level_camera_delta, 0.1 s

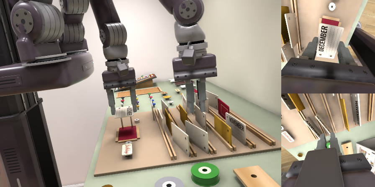R 117 173 514, 1 100 0, 99 -1 -12, 14. L -77 198 647, -1 100 0, -100 -1 -6, 55. Base. Camera 292, -3 23 97, 99 12 0

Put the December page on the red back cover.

R500500500 L501510501500500500496 B500500500
